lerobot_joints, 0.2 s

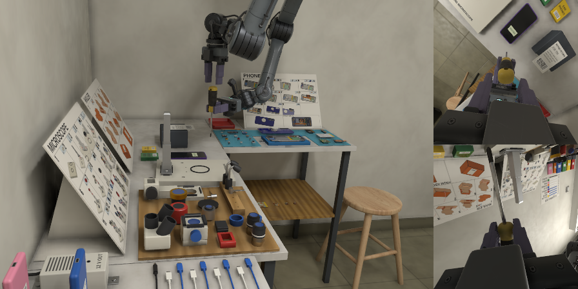R joints 24 27 -110 57 53 36 -121, 344 -47 186, 42 91 -6, -91 42 0, 26. L joints 19 1 -67 93 62 -110 71, 344 -45 298, 0 0 -100, 91 -42 0, 46. Torso joints 698. Base. Camera -113 1353 515, 28 -91 -31, -95 -31 5
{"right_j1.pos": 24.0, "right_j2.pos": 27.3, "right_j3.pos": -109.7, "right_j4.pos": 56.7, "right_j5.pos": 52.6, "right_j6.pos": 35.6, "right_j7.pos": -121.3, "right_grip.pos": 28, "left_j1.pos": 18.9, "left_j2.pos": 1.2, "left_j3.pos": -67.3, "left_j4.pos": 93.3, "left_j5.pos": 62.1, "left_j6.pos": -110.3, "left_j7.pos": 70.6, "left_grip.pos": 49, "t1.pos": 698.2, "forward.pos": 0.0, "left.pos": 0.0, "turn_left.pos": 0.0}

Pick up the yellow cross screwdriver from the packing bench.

{"right_j1.pos": 24.1, "right_j2.pos": 27.3, "right_j3.pos": -109.7, "right_j4.pos": 56.8, "right_j5.pos": 52.5, "right_j6.pos": 35.5, "right_j7.pos": -121.3, "right_grip.pos": 1, "left_j1.pos": 18.9, "left_j2.pos": 1.2, "left_j3.pos": -67.3, "left_j4.pos": 93.3, "left_j5.pos": 62.1, "left_j6.pos": -110.2, "left_j7.pos": 70.6, "left_grip.pos": 49, "t1.pos": 698.2, "forward.pos": 0.0, "left.pos": 0.2, "turn_left.pos": 0.0}
